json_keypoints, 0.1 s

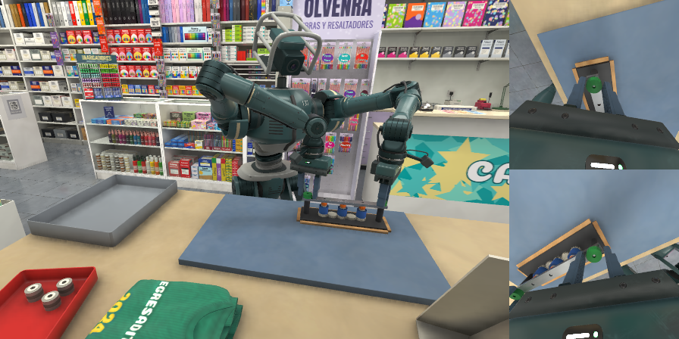R 402 -72 101, 0 -1 -100, -76 -65 0, 35. L 517 112 101, 0 0 -100, 54 -84 0, 32. Base. Camera 1043 -482 454, -88 32 -35, 34 94 1
{"right": {"points": [401.7, -71.1, 221.2, 423.0, -53.7, 101.2, 381.0, -90.0, 101.3]}, "left": {"points": [517.5, 111.7, 221.2, 531.1, 90.4, 101.2, 503.1, 133.6, 101.3]}, "base": [0.0, 0.0, 0.000]}

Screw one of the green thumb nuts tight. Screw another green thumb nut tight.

{"right": {"points": [401.6, -70.8, 221.3, 432.0, -45.6, 101.2, 371.6, -97.6, 101.4]}, "left": {"points": [517.3, 111.7, 221.3, 538.5, 78.2, 101.1, 495.2, 145.8, 101.4]}, "base": [0.0, 0.1, 0.000]}
